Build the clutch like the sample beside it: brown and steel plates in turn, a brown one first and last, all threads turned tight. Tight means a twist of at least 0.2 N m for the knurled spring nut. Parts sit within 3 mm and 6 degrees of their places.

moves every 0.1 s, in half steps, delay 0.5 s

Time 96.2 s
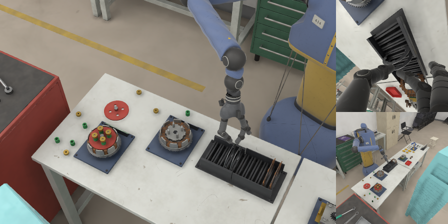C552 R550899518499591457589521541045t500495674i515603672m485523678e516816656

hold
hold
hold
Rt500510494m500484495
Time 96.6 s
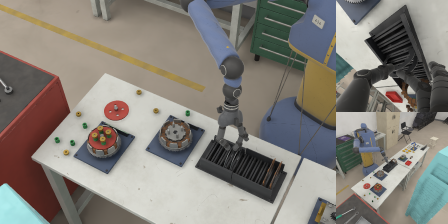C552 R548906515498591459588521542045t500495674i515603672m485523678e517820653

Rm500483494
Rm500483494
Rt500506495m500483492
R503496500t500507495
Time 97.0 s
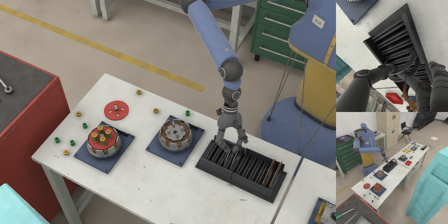C552 R548908515498591459588521542045t500495674i515603672m485523678e517821653

Rt500509494
Rt500510494
Rt500512494
Rt500513493
hold
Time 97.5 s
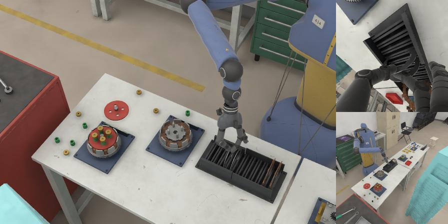C552 R548908515498591459588521542034t500501670i515603672m485512675e517821653

hold
R503482500e502488501
R503466500
R503448500
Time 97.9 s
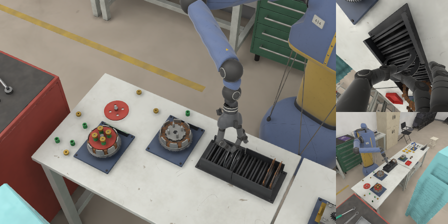C552 R548908514498591459588521542033t500502669i515603672m485511675e517821653

R503434500
R503410500
R499394502
R485396511500498503500e508444515
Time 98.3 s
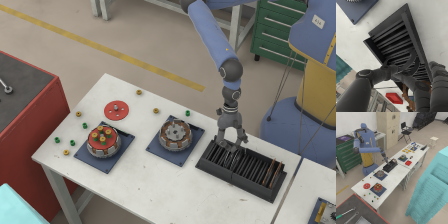C552 R548907514498591459588521542032t500503669i515603672m485513675e517820653

R469412521499496507500
R458436532496482523500
R457462540494466539500
R460482545491454552500
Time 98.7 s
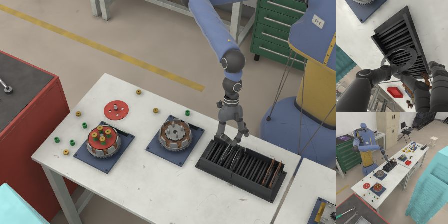C552 R548893514498591459588521542031t500504669i515603672m485513675e518812653

R467494546488450558500
R468506548487448562500e476506592
R466512550487446562500
R466518550487450559500e472536609
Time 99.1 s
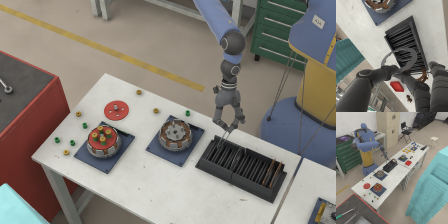C552 R542875519493590457584529547031t500504669i515603672m485513675e519801660

R465522549488454555500e476538613
R467524543490458549500e479548613
R470524540491460545500e481566614
R469524537491462542500e485574612
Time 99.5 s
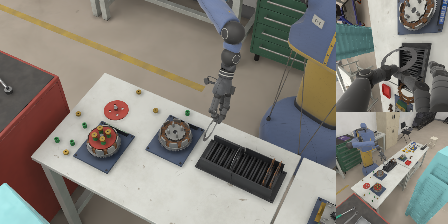C552 R532873528475579444543561567031t500504669i515603672m485513675e515799677

R465528539490462541500e492574613
R462530539490464541500
R460530539490464541500
R447536542492468535500
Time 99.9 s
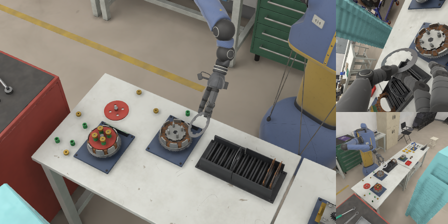C552 R524878538468562428490573568031t500504669i515603672m485513675e510806700

R431546549492476525500
R436548543494484516500e512544564
R454544530
R477530512
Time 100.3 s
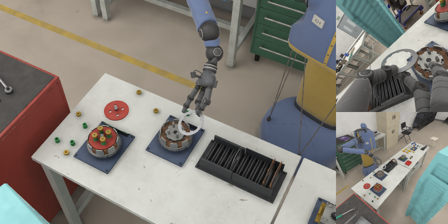C552 R516884546472548417450567555031t500504669i515603672m485513675e508819722

hold
hold
hold
hold
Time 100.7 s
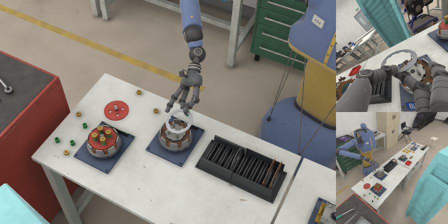C552 R503893556479539411429557542031t500504669i515603672m485513675e510831739

hold
R503506497510500503500
R504518493519498508500
R505522491524498509500
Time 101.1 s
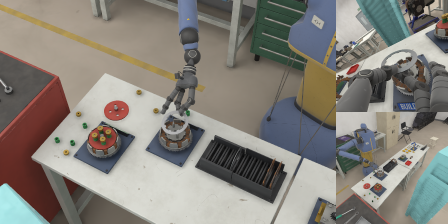C552 R499897557479539410428556541031t500504669i515603672m485513675e510833741

R504524495524500509500
R503524497516500506500
R501530498
R503530500
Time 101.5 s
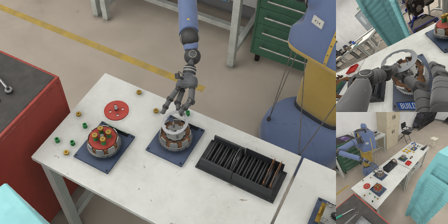C552 R499898557479541411428555543031t500504669i515603672m485513675e510832740

R503524500503500500500
R503512497505500497500
R501502496509500495500e498482480
R500496497508500496500
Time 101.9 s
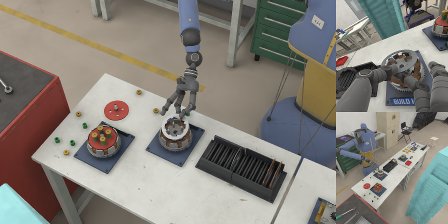C552 R500904556477552418425544549031t500504669i515603672m485513675e509828732

hold
hold
hold
hold
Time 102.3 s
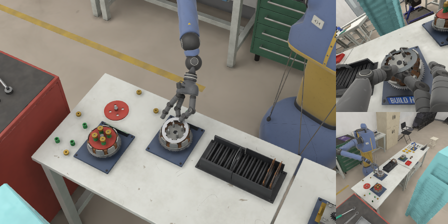C552 R500910556478555419425544550031t500504669i515603672m485513675e508830730

hold
hold
R504494501
hold
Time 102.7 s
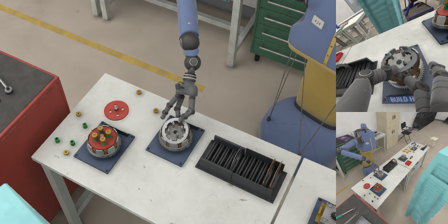C552 R499911555479558421426543552031t500504669i515603672m485513675e508827728

hold
hold
Rt500488507m500508499
Rt500481510
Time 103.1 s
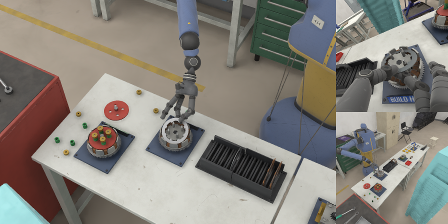C552 R499911555479558421426543552031t500504669i515603672m485513675e508827728

Rt500476511m500508499
Rt500489504m500508498
Rt500506497m500509498
Rt500512495m500510500
Rt500511496m500508502
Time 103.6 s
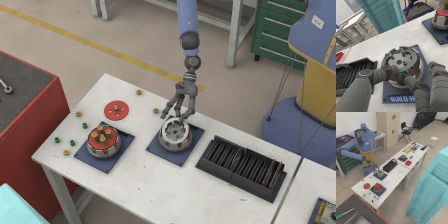C552 R499910556479558421426543552032t500503669i515603672m485514675e508827728

Rm500503504
Rt500503499m500494503
Rt500501499m500492503
Rm500489500
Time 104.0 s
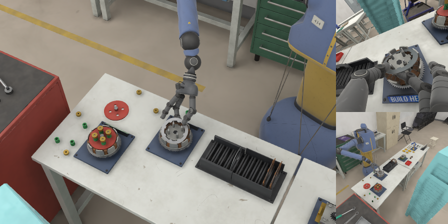C552 R499910556479558421426543552055t500486678i515603672m485525672e508827728

Rm500487497
Rm500489496
Rm500497497
Rm500507498
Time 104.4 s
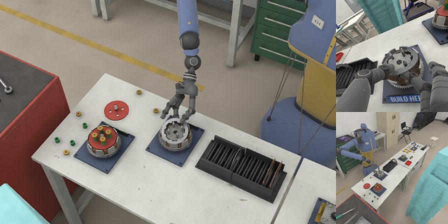C552 R499910556479558421426543552048t500496674i515603672m485531676e508827728

R504496501m500508498
R513494516m500509499
R523490532m500511500
R526486540m500509502
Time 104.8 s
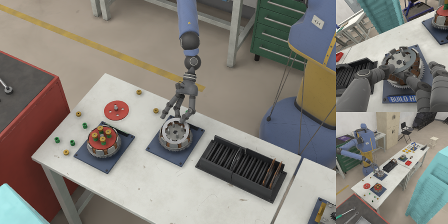C552 R499910556479558421426543552041t500497673i515603672m485517675e508827728

R525488536m500503503
R516492521t500498501m500493503
Rm500492503
Rt500498500m500493502
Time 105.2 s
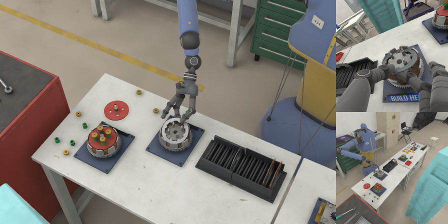C552 R500910557479558421426543552044t500497673i515603672m485524672e508827729

R503498500
Rm500497501
hold
hold
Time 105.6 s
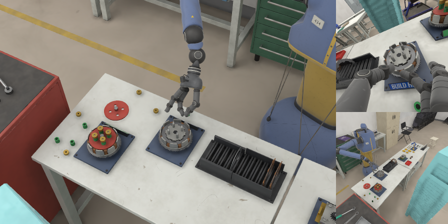C552 R505908564479558421426543552048t500497673i515603672m485530675e510827737

R503496503
hold
hold
hold
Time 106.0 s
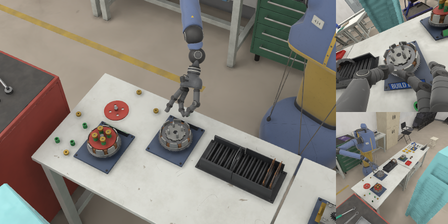C552 R504908564479558421426543552046t500495673i515603672m485524677e510827737

R520486488
R542472475e496480471
R569466458501506496500
R583468447502514488500
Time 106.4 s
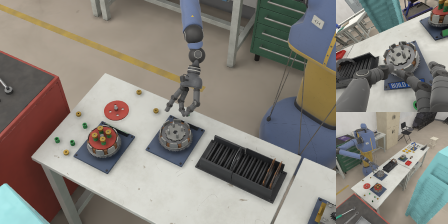C552 R505908564479558421426543552045t500495673i515603672m485522678e510827737

R585472441502524478500e488480405
R580474441503534468500e493472390
R575478448503540461500e500460381
R571480452503542461500
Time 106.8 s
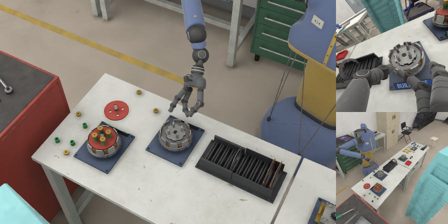C552 R510905561479558421426543552045t500495673i515603672m485522678e510825734

R568482452505542463500
R568484450505544460500
R569484448505546457500e526458381
R574484445506550455500e531464378
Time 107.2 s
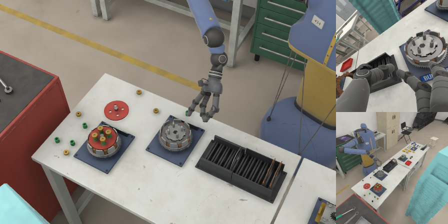C552 R528900549475563427448555565045t500495673i515603672m485522678e508819713

R582482438505554450500e536474379
R589484433505558447500
R587486432506560445500
R589488431505560444500
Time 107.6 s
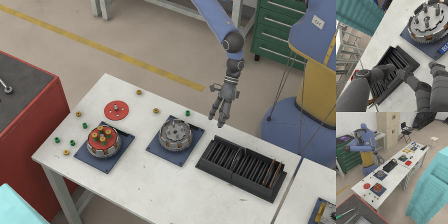C552 R542897538474573437489563577045t500495673i515603672m485522678e510810688

R591492428503558446500
R591494428504552451500e536528410
R590498429504538464500e538522417
R583502434501524477500e540518424
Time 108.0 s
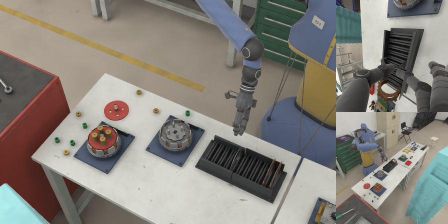C552 R560894525481584449543554572045t500495673i515603672m485522678e518803662

R563510449
R539510465498502499500
R520506483
hold
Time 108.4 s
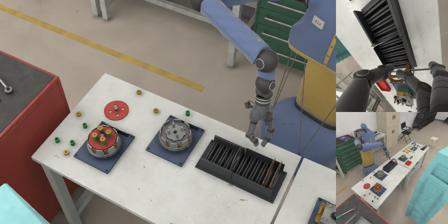C552 R579893510496590457584526547045t500495673i515603672m485522678e526807640

R503498500
hold
hold
hold
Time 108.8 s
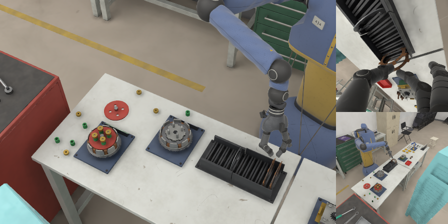C552 R591896500499591458589520541045t500495673i515603672m485522678e533810627

R501498498
hold
hold
R503502500
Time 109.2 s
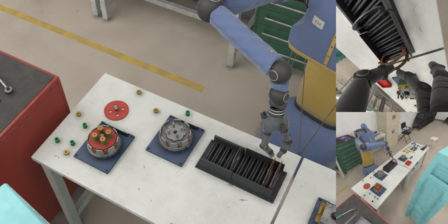C552 R592896499499590457589521541045t500495673i515603672m485522678e534810626

R501516498
R498530496500498497500
R495534493
R495530493
R499524492
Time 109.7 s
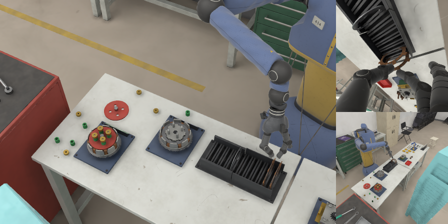C552 R591896499499590457589521541045t500495673i515603672m485522678e534810626

R499522492
R499514494
hold
hold
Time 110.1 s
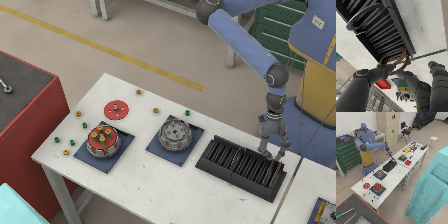C552 R590902498500590457589519542045t500495673i515603672m485522678e533814626

hold
hold
Rt500510494m500491501
Rm500483494
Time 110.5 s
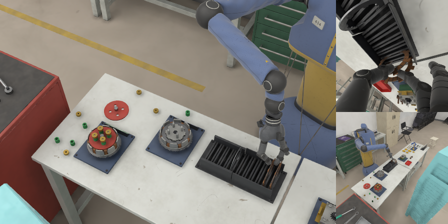C552 R589907497500590457589519542045t500495673i515603672m485522678e533818625

Rm500483493
Rt500504497m500483493
Rt500505497m500483492
Rt500506498
Rt500507498
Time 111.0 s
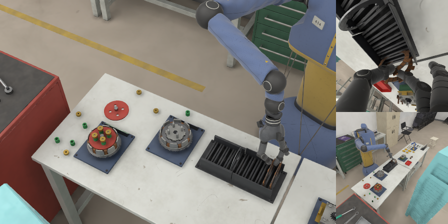C552 R589907497500590457589520542038t500500670i515603672m485518679e533818625

Rt500509497
Rt500509496
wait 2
R503482500
R503466500
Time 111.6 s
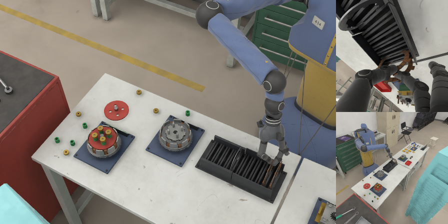C552 R589907497500590457589519542034t500502670i515603672m485513676e533818625

R502450501
R503438503e505462507
R503412500
R500396500
R485404508
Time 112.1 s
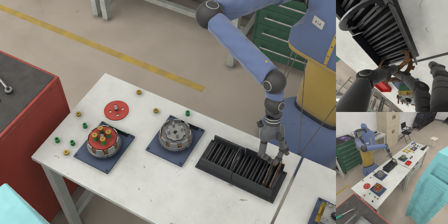C552 R589906497500590457589519542033t500503670i515603672m485514677e533817625

R467420522
R436438540501496508500
R414452556500488518500e471464569
R408470564501472537500e477454572
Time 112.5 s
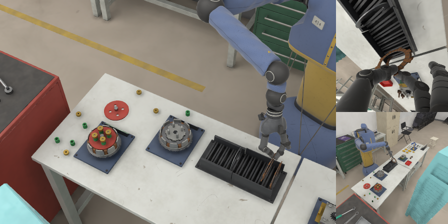C552 R589892497500590457589520542032t500503670i515603672m485514677e534808626

R411482567499460554500
R417496569500454565500
R417506569501452568500
R416514570501452568500e472488581
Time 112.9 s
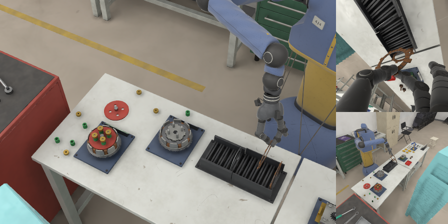C552 R581874502498590457588522543032t500503670i515603672m485514677e532799634

R413522573501452568500e465504593
R415526575502452567500e456526606
R417530572502454564500e456534619
R426528561499462554500e461538616
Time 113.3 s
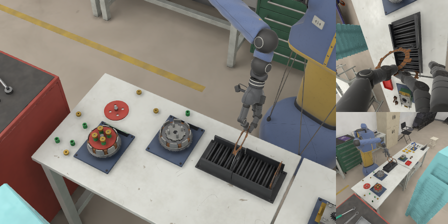C552 R560870516478586453560549563032t500503670i515603672m485514677e527789650

R439526551500468544500e464550613
R446526543499470538500e465566614
R443528544498474534500e468578627
R429530551499478530500e474584637
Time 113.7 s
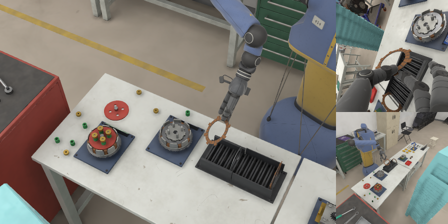C552 R540875531458569441504566575032t500503670i515603672m485514677e520790671

R421534554500480526500e483588637
R417542553497486516500e492580623
R425546547e499562595
R448546532499498502500
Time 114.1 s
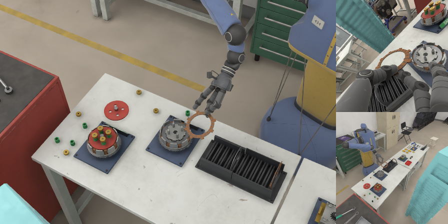C552 R525881543453553430462559571032t500504670i515603672m485514677e513799694

R470540517
R491520505
hold
hold
